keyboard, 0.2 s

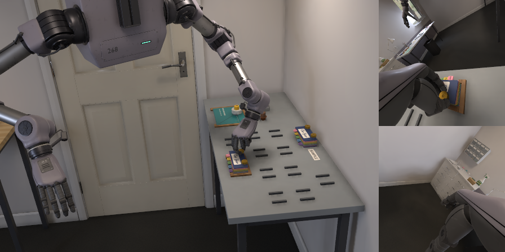R -420 681 950, 0 100 0, 53 0 -85, 96, tips 15 -12 123, 26 105 124, 5 106 125, -16 106 122, -40 102 103. L 147 860 1471, 1 100 0, 73 0 68, 15, tips 15 -31 124, 22 -61 125, 5 -61 125, -12 -43 55, -28 -40 51. Base. Camera 1709, -4 45 89, 100 8 0

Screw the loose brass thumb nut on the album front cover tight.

L> e22 x15
